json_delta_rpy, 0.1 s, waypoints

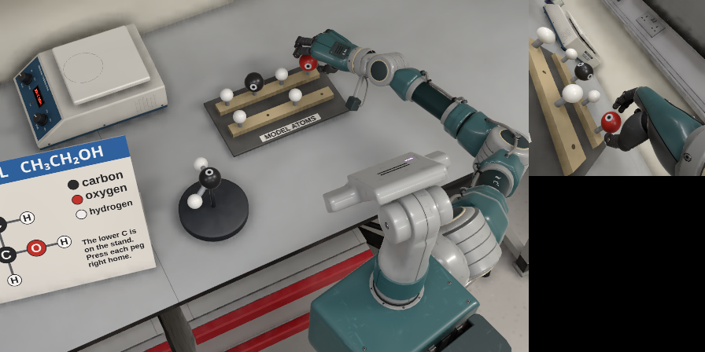R 701 -387 78, 62 -3 -79, 71 44 55, 50, tips 15 14 124, 24 79 125, 6 79 125, -10 40 66, -21 39 59. Camera -275 477 1528, 45 -33 -83, -61 -79 -1

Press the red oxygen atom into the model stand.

{"arm": {"position": {"x": 1.3, "y": -0.1, "z": -4.4}, "rotation": {"roll": 0.0, "pitch": 0.6, "yaw": 0.4}, "grip": 0.48, "thumb": {"thumb_x": -0.1, "thumb_y": 1.7, "thumb_z": 0.0}, "index": {"index_x": 0.0, "index_y": -2.3, "index_z": 0.0}, "middle": {"middle_x": 0.0, "middle_y": -2.4, "middle_z": 0.0}, "ring": {"ring_x": 0.0, "ring_y": 0.0, "ring_z": 0.2}, "little": {"little_x": -0.4, "little_y": 0.0, "little_z": -0.6}}}
